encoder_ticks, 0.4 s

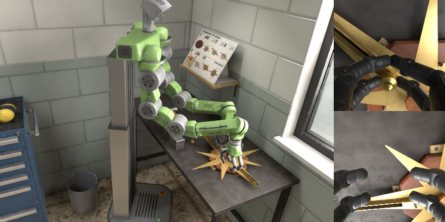R joints 11 -2 52 59 126 140 -1, 521 -287 920, 0 0 -100, -43 90 0, 53, tips 19 -34 134, 18 34 134, -18 35 134, -18 -34 133. L joints -29 13 30 61 133 130 -35, 506 -39 878, 0 0 -100, 96 -29 0, 0, tips 18 7 142, 18 -5 141, -18 -18 146, -18 16 146. Torso joints 771. Base. Camera 240 -1457 1864, -5 88 -48, 100 8 5
2178,2031,2635,2716,3484,3638,2038,53,19,-34,134,18,34,134,-18,35,134,-18,-34,133,1718,2200,2384,2737,3563,3526,1649,0,18,7,142,18,-5,141,-18,-18,146,-18,16,146,771,0,0,2048

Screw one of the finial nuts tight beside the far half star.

2178,2030,2635,2717,3483,3638,2038,52,19,-34,134,18,34,134,-18,35,134,-18,-35,134,1711,2221,2425,2643,3597,3472,1091,4,19,13,144,18,-12,144,-18,-9,143,-18,8,143,771,0,0,2048
